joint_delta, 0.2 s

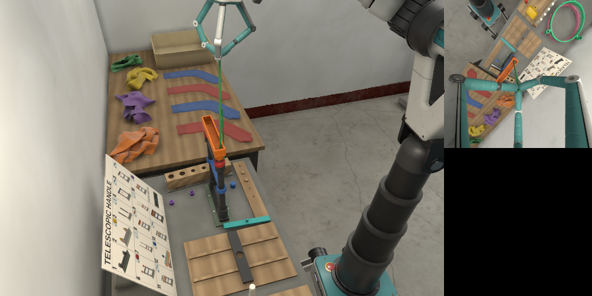R joints 117 36 -90 104 110 -96 52, 555 -104 616, 10 3 -99, 95 30 11, 1, tips 0 -5 166, 7 4 167, -6 4 167. Torso joints 529. Base. Camera 610 594 951, -6 -76 -65, -100 10 -2

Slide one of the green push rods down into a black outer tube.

R495501498505496504502499t500505498i490496494m509496495 B500500500
